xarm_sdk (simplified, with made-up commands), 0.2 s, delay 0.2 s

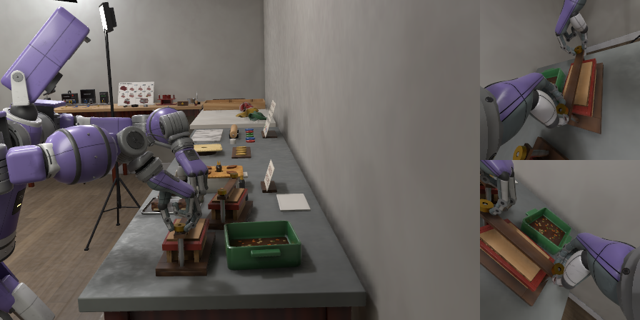R 531 -260 120, -1 -1 -100, 99 13 -1, 20, tips 14 29 124, 23 64 125, 6 63 125, -10 40 62. L 540 -53 120, 0 1 -100, -60 80 1, 20, tips 16 -28 124, 24 -63 125, 6 -64 125, -10 -41 61. Base. Camera 679 -1327 490, 0 98 -20, 100 0 -3
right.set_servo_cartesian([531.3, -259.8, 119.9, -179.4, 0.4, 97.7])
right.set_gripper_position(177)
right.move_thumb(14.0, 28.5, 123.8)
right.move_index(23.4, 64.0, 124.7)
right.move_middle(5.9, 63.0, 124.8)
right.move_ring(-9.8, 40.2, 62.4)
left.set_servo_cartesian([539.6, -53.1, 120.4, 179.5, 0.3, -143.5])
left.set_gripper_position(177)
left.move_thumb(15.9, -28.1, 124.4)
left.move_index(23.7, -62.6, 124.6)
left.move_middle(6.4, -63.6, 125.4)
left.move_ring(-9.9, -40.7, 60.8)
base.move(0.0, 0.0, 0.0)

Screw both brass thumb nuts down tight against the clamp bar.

right.set_servo_cartesian([532.5, -258.6, 121.3, -179.6, 0.2, 49.4])
right.set_gripper_position(45)
right.move_thumb(16.6, 40.1, 120.5)
right.move_index(23.3, 59.1, 123.8)
right.move_middle(6.0, 56.2, 123.0)
right.move_ring(-9.8, 40.2, 58.2)
left.set_servo_cartesian([542.2, -53.5, 120.7, 180.0, -0.2, -191.4])
left.set_gripper_position(43)
left.move_thumb(13.7, -40.6, 121.0)
left.move_index(23.1, -58.5, 123.0)
left.move_middle(6.3, -57.3, 123.3)
left.move_ring(-9.9, -41.7, 56.7)
base.move(0.0, 0.1, 0.0)
